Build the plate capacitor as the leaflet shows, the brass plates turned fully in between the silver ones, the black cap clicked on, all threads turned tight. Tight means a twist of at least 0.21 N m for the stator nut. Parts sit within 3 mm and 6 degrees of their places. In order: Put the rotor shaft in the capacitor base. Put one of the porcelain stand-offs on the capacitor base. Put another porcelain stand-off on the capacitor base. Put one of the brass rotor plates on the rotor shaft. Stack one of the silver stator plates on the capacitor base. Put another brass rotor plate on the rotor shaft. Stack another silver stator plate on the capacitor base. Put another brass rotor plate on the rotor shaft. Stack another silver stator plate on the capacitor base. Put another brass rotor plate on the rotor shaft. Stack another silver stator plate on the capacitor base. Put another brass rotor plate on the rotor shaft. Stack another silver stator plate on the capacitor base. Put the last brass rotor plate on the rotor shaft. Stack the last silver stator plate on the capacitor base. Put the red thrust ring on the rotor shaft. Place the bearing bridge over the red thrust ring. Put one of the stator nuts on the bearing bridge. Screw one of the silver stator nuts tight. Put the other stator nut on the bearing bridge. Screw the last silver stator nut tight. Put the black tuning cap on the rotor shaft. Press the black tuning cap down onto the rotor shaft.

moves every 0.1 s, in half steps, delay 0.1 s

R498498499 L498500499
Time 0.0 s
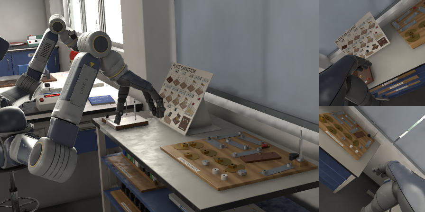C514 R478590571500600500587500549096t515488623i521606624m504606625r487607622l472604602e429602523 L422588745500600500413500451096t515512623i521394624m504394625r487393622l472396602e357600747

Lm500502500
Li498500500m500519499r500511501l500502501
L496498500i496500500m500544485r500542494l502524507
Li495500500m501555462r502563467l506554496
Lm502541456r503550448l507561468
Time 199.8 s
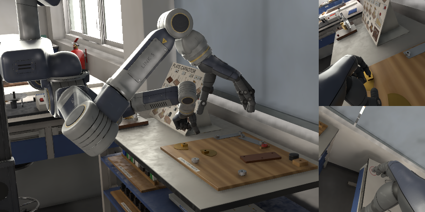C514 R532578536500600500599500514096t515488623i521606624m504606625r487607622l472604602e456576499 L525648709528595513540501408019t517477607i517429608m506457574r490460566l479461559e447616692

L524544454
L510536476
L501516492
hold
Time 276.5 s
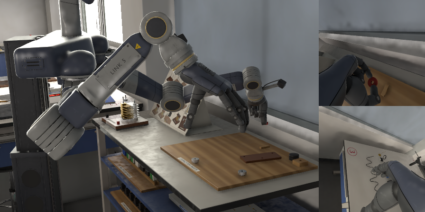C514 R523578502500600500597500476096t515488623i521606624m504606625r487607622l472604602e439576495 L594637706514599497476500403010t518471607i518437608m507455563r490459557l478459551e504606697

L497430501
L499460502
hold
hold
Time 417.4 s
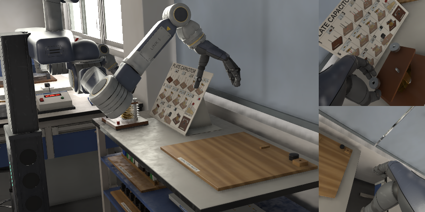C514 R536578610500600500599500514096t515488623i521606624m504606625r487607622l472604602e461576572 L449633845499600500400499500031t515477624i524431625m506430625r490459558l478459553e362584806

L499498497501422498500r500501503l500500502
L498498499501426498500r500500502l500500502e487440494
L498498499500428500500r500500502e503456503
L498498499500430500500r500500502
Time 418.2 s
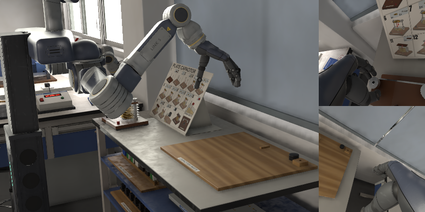C514 R536578610500600500599500514096t515488623i521606624m504606625r487607622l472604602e461576572 L449633845500600499461499408032t515477624i524430626m506430625r490460565l479460558e360569806

L500496500502402501500e592500533
L498500499502400501500
L498500499499400502500e602508522
L496500498497400501500
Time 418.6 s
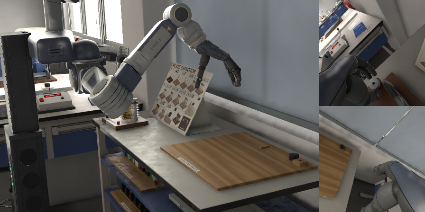C514 R536578610500600500599500514096t515488623i521606624m504606625r487607622l472604602e461576572 L449633845501600501532500405032t515477624i524430626m506430625r490460566l478461559e377570812

L497498497499408502500e588508508
L498500495499446502500
L499498497499482502500
hold
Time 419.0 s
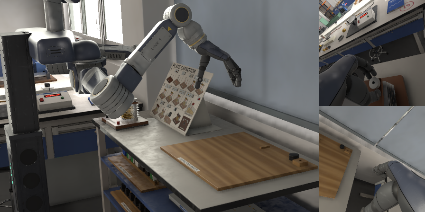C514 R537578610500600500599500514096t515488623i521606624m504606625r487607622l472604602e461576572 L449633845500600501575501434032t515477624i524430626m506430625r490460566l478461559e393571814

L496500498
hold
hold
hold
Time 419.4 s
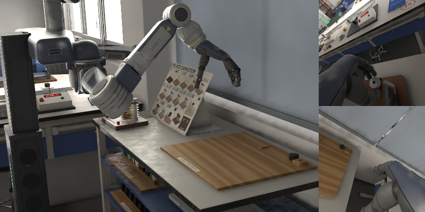C514 R536578610500600500599500514096t515488623i521606624m504606625r487607622l472604602e461576572 L449633845499600500575501434032t515477624i524430626m506430625r490460566l478461559e394571814

L498502499
L497500501
hold
L498498499
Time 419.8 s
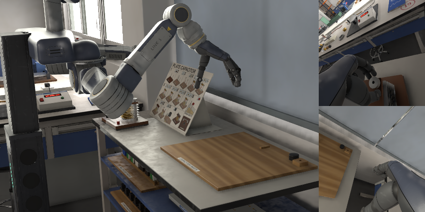C514 R536578610500600500599500514096t515488623i521606624m504606625r487607622l472604602e461576572 L449633845499600500575501434032t515477624i524430626m506430625r490460566l478461559e394572814

Li500501500m500501500
L498500499500502500500t500496500i500506500m500505500
L498500499500504500500
L498500499500506500500t500496500i500506500m500505500
L498498499499508497500t500496500i499501500m500505500
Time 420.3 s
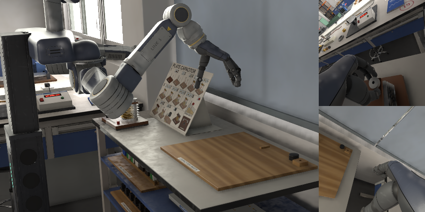C514 R536578610500600500599500514096t515488623i521606624m504606625r487607622l472604602e461576572 L449633845499600500574501432025t515474624i524434626m506434625r490460566l478461559e394571814

L498498499499508497500t500496500m500500499
L499500497500508500500t500496499i499504499m500502499
L499500497500516500500t501491498i499508498m500505498r500500497l501499498
L498498499500528500500t500490497i499509497m499507498e481486498
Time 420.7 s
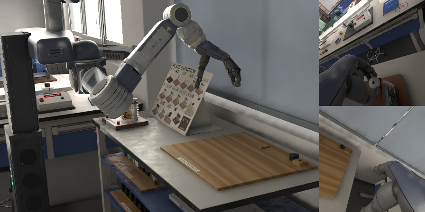C514 R536578610500600500599500514096t515488623i521606624m504606625r487607622l472604602e461576572 L449633845500600500569500428023t515472624i524434626m506434625r490460566l478461559e392571814

L498498499500554500500t500490498i499510498m499507498r500500497l501499497
L498498499501584498500t500489497m500506498r500500497
L498498499501600498500i499508498l500500498e409486483
L498498499500604500500t500488497r500500497l500500498
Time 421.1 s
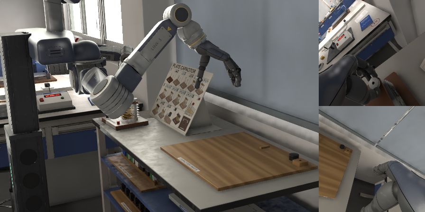C514 R536578610500600500599500514096t515488623i521606624m504606625r487607622l472604602e461576572 L449633845500600500527500404020t516472624i524437626m506436625r490460562l479460556e382569813

L498498499500602500500t500486496i499508497m500506498l500500498e411494470
L498498499499596497500t500484495i498509497m500507497r500499497l500499498e420494468
L498498499499588497500l500499498e438492471
L498498499499578497500m500508497r500499498l500499498
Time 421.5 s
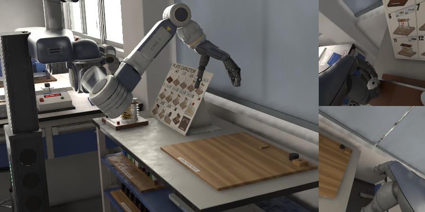C514 R536578610500600500599500514096t515488623i521606624m504606625r487607622l472604602e461576572 L449633845499600499454499411020t515471624i524437626m506436625r490459559l479459553e363566807

L498498499501570498500i499510497r500499498l500499498
L498498499501568498500e481516489
L498498499500568500500
L498498499500568500500t500486496i498508498m500507498r499499499
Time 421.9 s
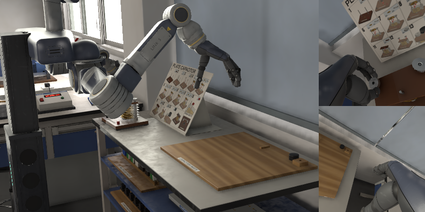C514 R536578610500600500599500514096t515488623i521606624m504606625r487607622l472604602e461576572 L449633845500600500415500447020t515472624i525437626m506436625r490458556l478458551e355568803

L498498499500572500500t500489497i498506498m500505498e512556507
L498498499500580500500r500499499
L498498499500588500500i499507498r500499500
L498498499500598500500t499487497i499508498e575522533
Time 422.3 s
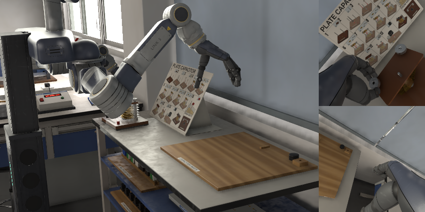C514 R536578610500600500599500514096t515488623i521606624m504606625r487607622l472604602e461576572 L449633845499600500400499501020t516472624i524437626m506436625r490457556l478458551e358580805

L498500499500604500500t499486496i499509498m499506498
L498498499500606500500t500484495i498509497m499507497e615492537
L498498499500606500500
L500498500500576500500i498509497
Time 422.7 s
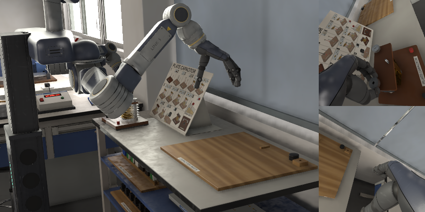C514 R536578610500600500599500514096t515488623i521606624m504606625r487607622l472604602e461576572 L449633845500600500429500571020t515471624i524437626m506436625r490457556l478458551e377582812

L501498498500532500500
hold
hold
hold
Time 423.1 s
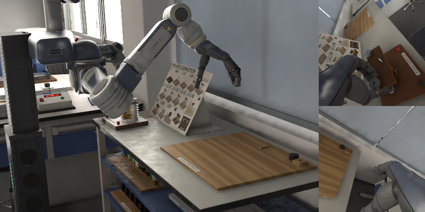C514 R536578610500600500599500514096t515488623i521606624m504606625r487607622l472604602e461576572 L449633845501600499448501585020t516472624i524437626m505437625r490457556l478458551e389581813

hold
Lt498484495
Lt499492498i499505499m500503499
L498498499502496501500t501500500i500500501m500500501
L498498499502492501500t500501500i500498500m500498500
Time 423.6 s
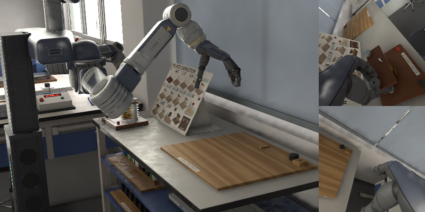C514 R536578610500600500599500514096t515488623i521606624m504606625r487607622l472604602e461576572 L449633845500600499448501585020t516472624i524437626m505437625r490457556l478458551e389581813

L498498499500488500500t500502500i500497500m500497500
L498500499500468500500t500503500i500496499m500496499e464498498
L498500499500432500500t500503500
L496498498500408500500t500503500
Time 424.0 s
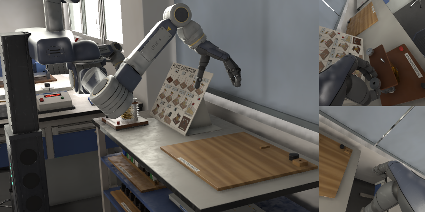C514 R536578610500600500599500514096t515488623i521606624m504606625r487607622l472604602e461576572 L450633846500600500437500578027t516475624i524434626m506434625r490457556l478458551e385581813

L494496498500402500500t499501500i500497500m500498500r500500503l500500502e398506469
L496496498500402500500t499500500r500501504l501502505
L498498499503402499500m501498501r500502507l500501503e426472470
L500498500503410499500r500501504l501502505e445446476
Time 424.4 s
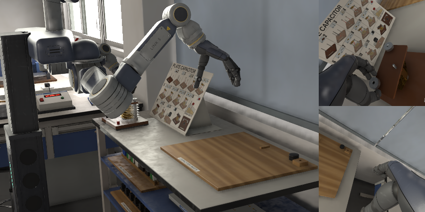C514 R536578610500600500599500514096t515488623i521606624m504606625r487607622l472604602e461576572 L449633845499600499402499518032t516477624i524430626m506431625r490457558l478459553e364582807

L499498497501422498500i499500500r500500503e468430484
L499498497501428498500r500500502
L498500499501432498500r500500502l500500502
L498500499500434500500
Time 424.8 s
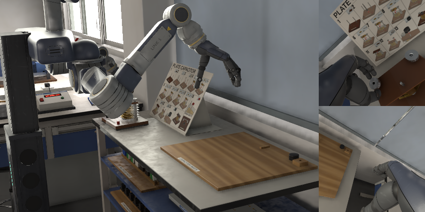C514 R536578610500600500599500514096t515488623i521606624m504606625r487607622l472604602e461576572 L449633845499600500409499458032t515477624i524429626m506430626r490459564l479461558e356568803

L499500497500436500500r500501501e525462507
L501498498500432500500r500501501
L497498501500424500500
L497498501501418498500
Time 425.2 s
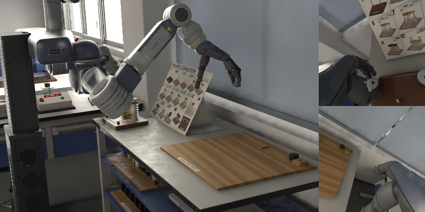C514 R536578610500600500599500514096t515488623i521606624m504606625r487607622l472604602e461576572 L449633845499600500440499420032t515477624i523430626m506430626r490459565l478461559e360559805

L500498500501410498500
L500498500500402500500e589502530
L500500500499400502500
L498500499499400502500e595516522
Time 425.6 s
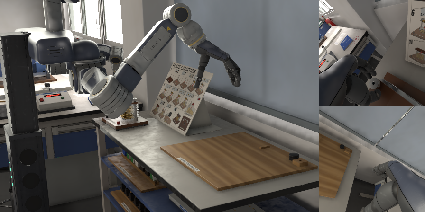C514 R536578610500600500599500514096t515488623i521606624m504606625r487607622l472604602e461576572 L449633845501600500503500400032t515477624i523430626m506430626r490460565l478461559e374559810

L497500497499400502500
L497500497499406502500e586522509
L498502495497442501500
L497500497497480501500
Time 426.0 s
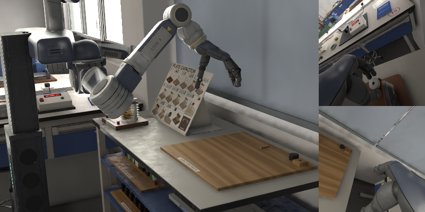C514 R536578610500600500599500514096t515488623i521606624m504606625r487607622l472604602e461576572 L449633846500600501569500427032t515477624i523430626m506430626r490460565l478461559e393563813

hold
hold
L498500499500502500500t500496500i500505500m500505500
L500500500500506500500m500506500
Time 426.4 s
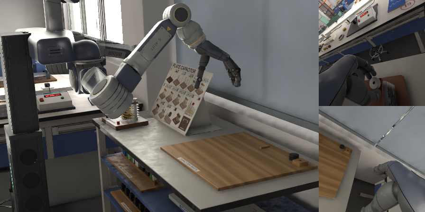C514 R536578609500600500599500514096t515488623i521606624m504606625r487607622l472604602e461576572 L449633845500600500575500434032t515477624i523430626m506430626r490460565l478461559e395563813

L500500500500508500500t500496500i500506500m500506500
L498500499500508500500t500496500i500506500m500501500
L498500499501508498500i500503500
L499500497501510498500t500497499i500502499m500504498
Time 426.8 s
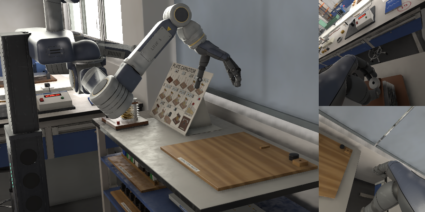C514 R536578610500600500599500514096t515488623i521606624m504606625r487607622l472604602e461576572 L449633845499600500572500430023t516473624i524435626m506434626r490460565l478461559e394563813

L499500497500520500500t500491498i499505498m500507498r500500498l501500498
L498498499500536500500t500489497i499507498m499508497r500500497
L498498499500566500500i499508498l501500497e444482493
L498498499498592499500t500489497r500500497
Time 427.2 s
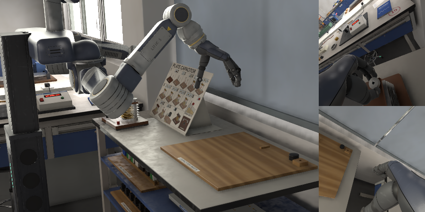C514 R536578610500600500599500514096t515488623i521606624m504606625r487607622l472604602e461576572 L449633845500600500559500419021t516472624i524435626m506435625r490460564l479461558e390562813

L498498499498604499500i499506498r500500497l501500498e407482479
L496498498501604498500t500487497i499507498m500508498l500500498
L496498498501596498500t500486496m501508497r500500497l500500498e414496472
L498498499501590498500t499484495i499508498m500509497l500500498e434490471
